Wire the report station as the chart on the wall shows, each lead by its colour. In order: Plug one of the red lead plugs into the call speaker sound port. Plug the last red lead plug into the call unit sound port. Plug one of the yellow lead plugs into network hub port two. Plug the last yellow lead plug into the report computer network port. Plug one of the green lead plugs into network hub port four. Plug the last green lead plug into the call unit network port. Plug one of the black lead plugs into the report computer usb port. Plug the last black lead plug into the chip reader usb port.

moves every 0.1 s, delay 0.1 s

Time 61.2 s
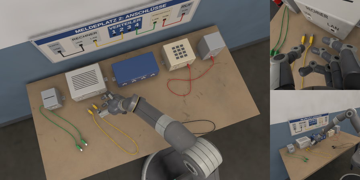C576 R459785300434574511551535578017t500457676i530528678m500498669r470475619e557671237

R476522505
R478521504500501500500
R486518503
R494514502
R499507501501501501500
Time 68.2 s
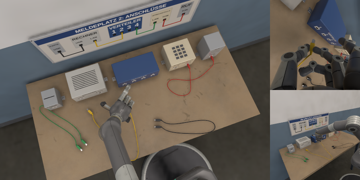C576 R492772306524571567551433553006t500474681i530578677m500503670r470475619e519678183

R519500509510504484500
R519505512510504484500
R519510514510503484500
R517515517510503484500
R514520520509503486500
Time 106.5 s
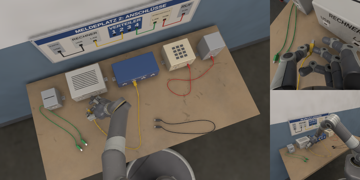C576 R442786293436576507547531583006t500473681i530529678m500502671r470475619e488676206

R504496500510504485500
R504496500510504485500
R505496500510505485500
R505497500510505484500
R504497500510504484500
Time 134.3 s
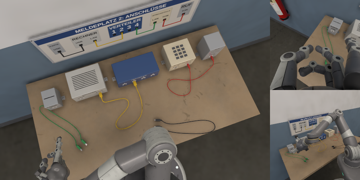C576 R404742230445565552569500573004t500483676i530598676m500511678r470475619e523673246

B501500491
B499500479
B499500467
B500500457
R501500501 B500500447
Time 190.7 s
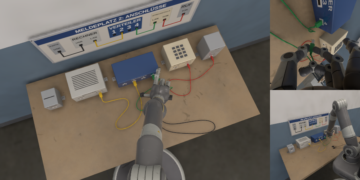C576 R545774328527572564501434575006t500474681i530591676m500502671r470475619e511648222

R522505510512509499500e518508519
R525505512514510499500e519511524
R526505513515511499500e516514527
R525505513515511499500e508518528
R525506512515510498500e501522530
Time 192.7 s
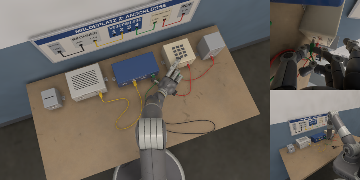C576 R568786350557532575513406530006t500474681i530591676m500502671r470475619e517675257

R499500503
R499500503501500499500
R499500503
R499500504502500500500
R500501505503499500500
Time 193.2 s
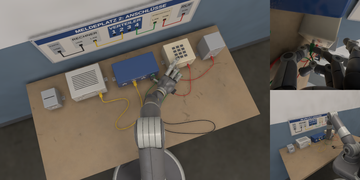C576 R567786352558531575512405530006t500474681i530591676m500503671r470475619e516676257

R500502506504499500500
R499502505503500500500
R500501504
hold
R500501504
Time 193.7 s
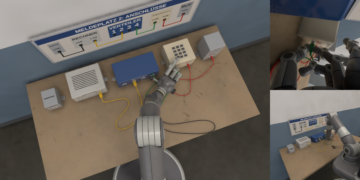C576 R567786353557528577512404526005t500474681i530591676m500502670r470475619e515678259

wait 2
Rt500501500i500502500m500512504
Rt500501500m500513505
Rt500500499i500502500m500514506
Rt500501500i500503499m500513504
Ri500503499m500511502
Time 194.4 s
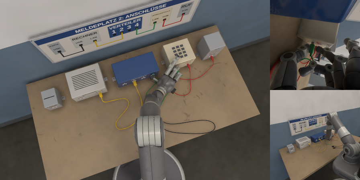C576 R567787354557529577512404527017t500473681i530594676m500514675r470475619e516678259

Rt500501500m500509500
Rm500506500
hold
hold
R501503501501500507500
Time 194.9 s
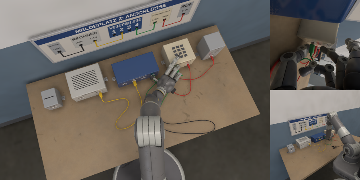C576 R567787354557529577512404527030t500473681i530596675m500526677r470475619e516678259

R502504500501500515500
R502504498500500518500
R500503497499500519500e537484486
R501501496499500519500e548484483
R504500495499499519500m500500501e552486480
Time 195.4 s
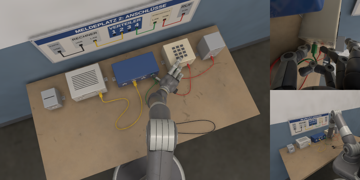C576 R567789353549542576535410527029t500474681i530597675m500526677r470475619e528672255

R503499495499499519500e551489478
R503499495499499519500m500500501e549492477
R504499496499499518500e543494479
R504499496499499517500e543498478
R503498496499499517500e547503476
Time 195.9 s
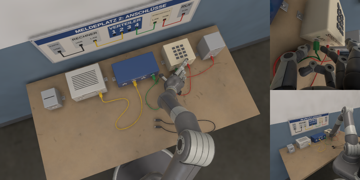C576 R568789350531558575563428529029t500474681i530597675m500527678r470475619e553667244

R504498496499499517500e550507475
R504498496500498517500e549510474
R503499496499498518500e549514473
R504499496499499519500e548519473
R505499497500499520500e545522473
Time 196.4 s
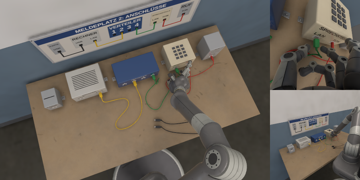C576 R569789348513565574581449531029t500474681i530597675m500527678r470475619e577670232

R505499498500499520500e540523476
R505499498499499520500e533521479
R505499499499499520500e525518484
R504500499499499519500
R504500499500499516500
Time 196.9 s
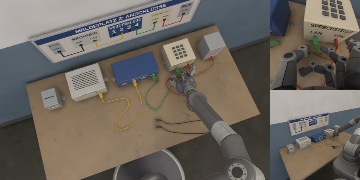C576 R571788347485567573594486532029t500474681i530597675m500527678r470475619e595680221

R502500499500499509500
hold
hold
hold
hold
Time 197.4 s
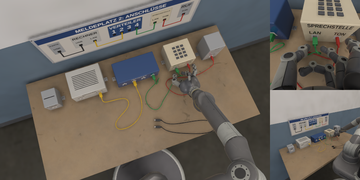C576 R571788347475565572594500533029t500474681i530597675m500527678r470475619e598682220

R501500501
R502500501
hold
hold
hold
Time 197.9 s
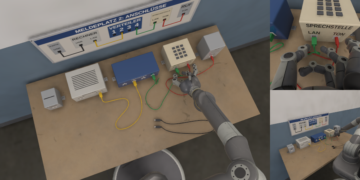C576 R572788347475565572594500533029t500474681i530597675m500527678r470475619e598682220

Rt500509495m500493502
hold
Rm500493501
Rm500490499
Rm500490498
hold
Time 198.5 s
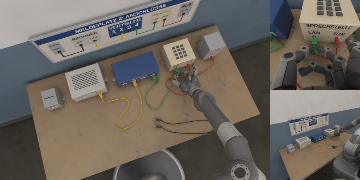C576 R572788347475565572594500533010t500482676i530597675m500516679r470475619e598682220

hold
hold
Rm500499500
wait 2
R499500501e499500502
R498500502e498499503
R497500503e497499504
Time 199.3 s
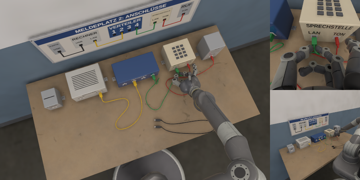C576 R572788347475565572594500533005t500483676i530597675m500511678r470475619e598682220

R497500503e497499504
R498500504t500501500e497500504
R498500505e497500505
R497500506t500502499e497500506
R497500507m500499501e497500506
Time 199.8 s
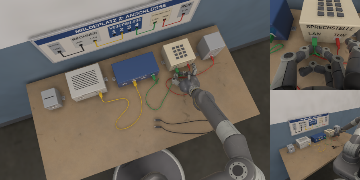C576 R571788348475565572594500533004t500483676i530597675m500511678r470475619e596682222

R497500507e496500507
R496500508e495500507
R495500510e495500508
R495500510e496501508
R496500508e497501506
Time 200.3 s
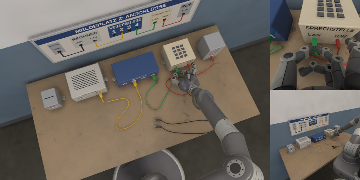C576 R571789350475565572594500533004t500483675i530597675m500511678r470475619e594681224

Re499502504
hold
hold
R498499502e500500500
R499498497e501498496
R501497493t500500501m500500499e499495494
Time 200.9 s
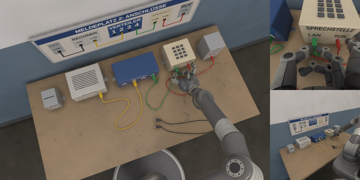C576 R571788349475565572594500533004t500483675i530597675m500511679r470475619e594680224

R504493489t500500501e495489493
R506486486m500499498e485478493
R505479486e475470494
R504478488m500499500e472471496
R503481489m500500501e476476497
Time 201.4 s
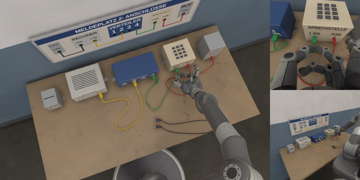C576 R573783344475565572594500533004t500483676i530597675m500511677r470475619e588672220

R502489494e486487498
R500497499500500501500e495496500
hold
R500500500
Rt500489500i500492503m500493496
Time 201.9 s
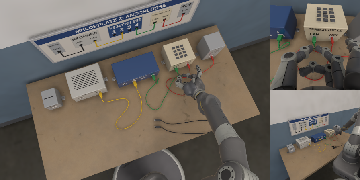C576 R574777341475564572594501533004t500483676i530597675m500511678r470475619e581665219

R499500500t500486499i500493503m500492496
Rt500486499i500484506m500493496
Rt500484500i500484505m500494496
Rt500485500i500483505m500496496
Ri500483504m500496496
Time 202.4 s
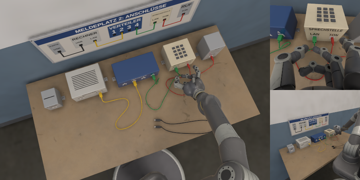C576 R573777341474564572594501533012t500466676i530579681m500501673r470475619e582665219

Ri500483503m500497497
Ri500483502
Ri500483502
Ri500484501
Ri500488500
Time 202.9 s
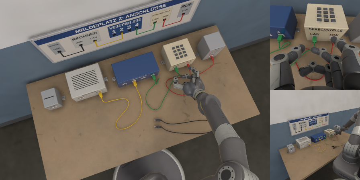C576 R573777341474564572594501533017t500457676i530554686m500498669r470475619e582665219

Ri500492499
Ri500495499
R499499499500499500500i500495498
R498497494499496500500i500495498
R497494488498492499500i500495498
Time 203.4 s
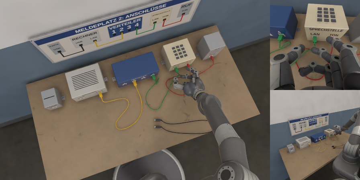C576 R573777341474564572594501534017t500458676i530542684m500498669r470475619e581665219

R496492481496488499500i500495498
R494490476495485500500i500495498
R493490473494483500500i500495498e484490501
R493490473494482500500i500495498e480490506
R493491476494483500500i500495498e474492514
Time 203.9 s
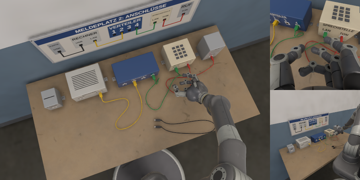C576 R570773330460569560584502554017t500457676i530534681m500498669r470475619e574660219

R493493479495485500500i500496498e470494520
R493494481495486500500e468497523
R494495481495485500500e469501525
R493496481495484500500e472504526
R491498481495483500500e475506525
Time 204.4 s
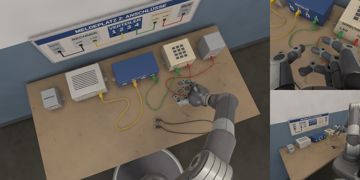C576 R566769316445574537563508577017t500457676i530529679m500498669r470475619e558656228

R489500481495483500500e480508523
R489503481494482500500e488510519
R489506482494481500500e495510516
R488508484494481500500
R487510485494482500500
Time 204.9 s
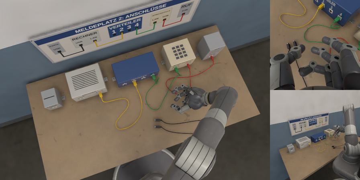C576 R561770305437577510535517592017t500457676i530529679m500498669r470475619e549660238

R487512486494482500500
R487515486494482500500
R486517488494482500500
R485517489494482500500
R486517489494482500500
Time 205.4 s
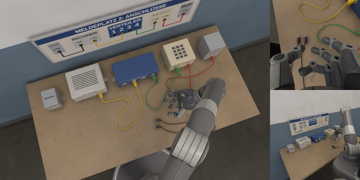C576 R553778297439577480502527596017t500457676i530529679m500498669r470475619e547666246

R487517489495483500500
R488515491496486500500
R490511493497489500500
R494506496498493500500
hold
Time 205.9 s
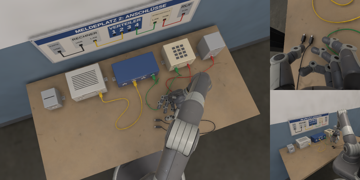C576 R547786291447574459477534591017t500457676i530529679m500498669r470475619e543673254

hold
hold
R493508495
R485516489500501499500
R482519487e493498499
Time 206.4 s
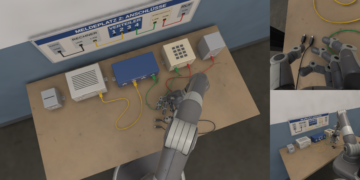C576 R545788289447574458477535591017t500457676i530529679m500498669r470475619e542674254

R484519488
R491517492
R497512497
R499506500
hold
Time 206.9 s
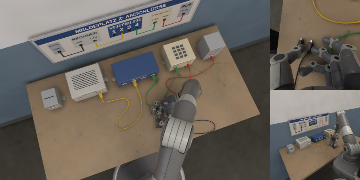C576 R540797285448574458477535591017t500457676i530528678m500498669r470475619e539675256

Ri500501500
hold
Rt500511500i500502500
Rt500513502i500503500
Rt500513502i500504500m500500499
Rt500512502
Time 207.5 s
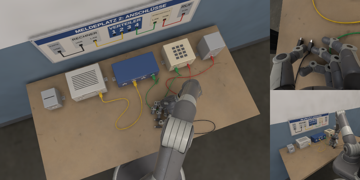C576 R540797285448574459477535591010t500465677i530528678m500498669r470475619e539675256

Rt500512502i500504501
Rt500513501i500503502
Rt500516499i500501502m500497499
Ri500500502m500494498
hold
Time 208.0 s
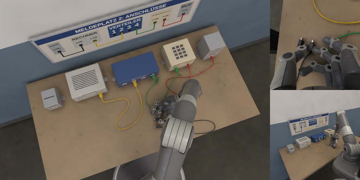C576 R540796285448574458477535591006t500472681i530530679m500502670r470475619e539675256

hold
R499493499
R500482498
R501474495i500499498m500492496
R502474493m500487493
R501484495m500487492
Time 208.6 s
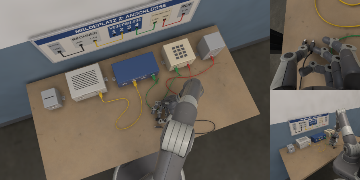C576 R540790284448575459478535591006t500474681i530530679m500503671r470475619e538670252

R501495498
Rm500487492
hold
hold
Ri500511500m500492497
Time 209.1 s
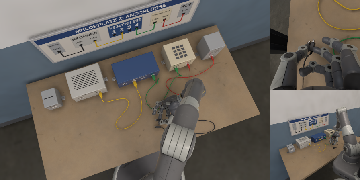C576 R540786283448575459478535591006t500474681i530529678m500503671r470475619e538668250

Ri500516502m500489496
Ri500516502
Ri500516501m500488494
Ri500516500m500487492
Ri500516500
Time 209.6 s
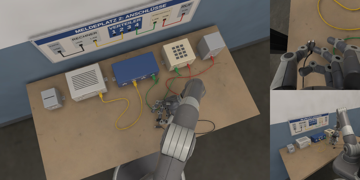C576 R540786283448574459478535591006t500475681i530545680m500504672r470475619e538668250

Ri500516499
Ri500516498
Ri500515498
Ri500512498m500487492
hold
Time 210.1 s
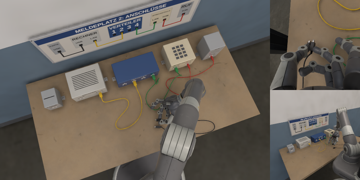C576 R540786283448574458478535591006t500474681i530571678m500503671r470475619e538668250

hold
Ri500501501m500490496
Ri500505500m500489496
Ri500505500
Ri500506499m500488494
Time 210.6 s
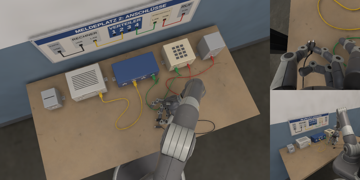C576 R540786283448574458478535591006t500475681i530579678m500504671r470475619e538668250

Ri500506499m500487493
Ri500506499m500487492
Ri500505499
hold
hold
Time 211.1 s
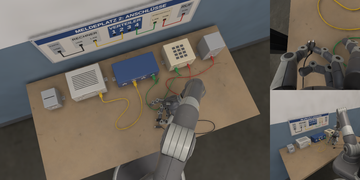C576 R540786283448574458478535591006t500475681i530589676m500504671r470475619e538668250

R492498503503502498500
R483495506505504495500
R475492507508506492500
R469491509510508491500e479473471
R463490511512508491500e479472466
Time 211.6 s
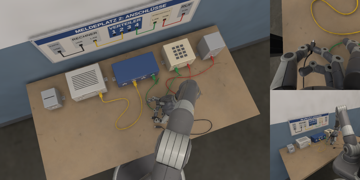C576 R532784286452582469487528595006t500475681i530590676m500504671r470475619e532662244

R458489513514508492500
R453489514516506495500
R451489513517505498500
R453490512517503504500
R455491511516501508500
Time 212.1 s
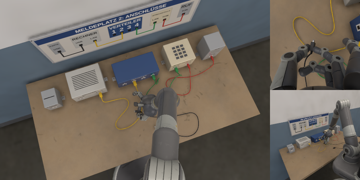C576 R508779293457590499500501600006t500475681i530590676m500504671r470475619e522649225

R458494509515501512500
R460495507514500514500
R463496506513500515500
R464497505512502515500
R462498504512504515500
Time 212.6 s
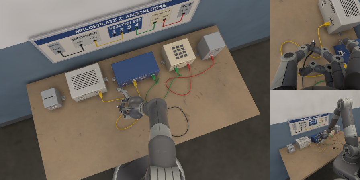C576 R485775298438575521504476597006t500475681i530590676m500504671r470475619e522646220

R461499502512506513500
R464500501510509509500e499501502
R468500499508511504500
R472499498508512501500
R476500498507512498500
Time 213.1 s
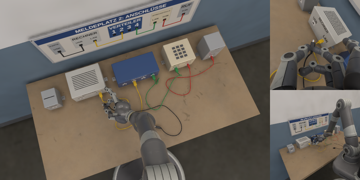C576 R465775298433560543523461589006t500475681i530590676m500504671r470475619e521647221

R480501499505512496500
R481500499504512495500
R484500498504511494500
R485500498504510493500
R486500499504510493500
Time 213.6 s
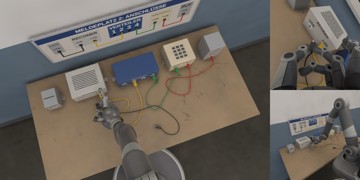C576 R455775297449561560536452580006t500475681i530590676m500504671r470475619e512646215

R487500499504510493500
R488500499504510492500
R489500500503510492500
R489500500503510492500
R489501500504510491500
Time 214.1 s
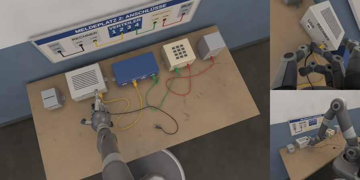C576 R449776296469563571542442570006t500475681i530590676m500504671r470475619e500646208

R489501500504509491500
R490500500504509491500
R491500500504510490500
R489501499503511489500e471511494
R488502499504511488500e471514497
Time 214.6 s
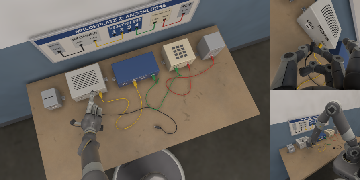C576 R444776295492562578543431559006t500475681i530590676m500504671r470475619e486649202

R488502499504511488500e468517498
R487502499504512487500e465521498
R487502499505513486500
R487503499505513485500
R487502499505512484500
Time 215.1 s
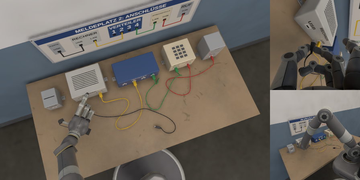C576 R437777294522554581537418545006t500475681i530590676m500503671r470475619e469659200

R488502499504512484500
R488503499504512485500
R488506501505511486500
R488509505504509488500
R490514511502505493500
